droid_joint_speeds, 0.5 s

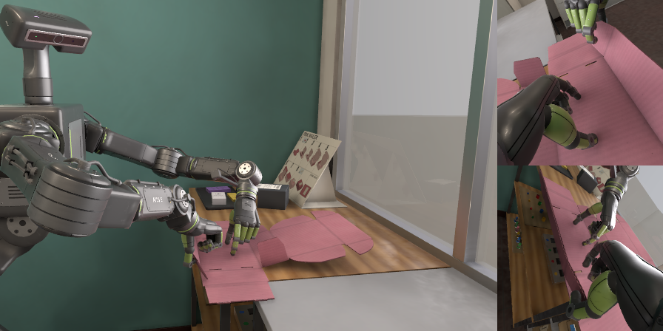R joints 79 66 -102 129 52 -31 27, 393 -141 43, 11 13 -99, 62 77 17, 28, tips 17 17 107, 16 76 108, 7 43 74, -10 40 66, -22 39 59. L joints 66 16 -68 60 101 -78 -47, 492 8 17, -30 0 -95, -2 100 1, 45, tips 16 -6 125, 16 -88 125, 6 -44 73, -10 -41 65, -21 -40 58. Torso joints 350. Base. Camera 303 -1099 444, 20 96 -17, 98 -20 2

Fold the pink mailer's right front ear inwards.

[0.29, -0.37, -0.11, -0.39, 1.14, 0.09, -1.16, 0.72, -0.002, 0.000, -0.002, 0.000, 0.000, 0.000, 0.000, 0.000, 0.000, 0.000, 0.000, 0.000, 0.000, 0.000, 0.000, 0.00, 0.00, 0.00, 0.00, 0.00, 0.00, 0.00, 0.49, 0.000, 0.000, 0.000, 0.000, 0.000, 0.000, 0.000, 0.000, 0.000, 0.000, 0.000, 0.000, 0.000, 0.000, 0.000, 0.000, 0.000, 0.000, 0.000]
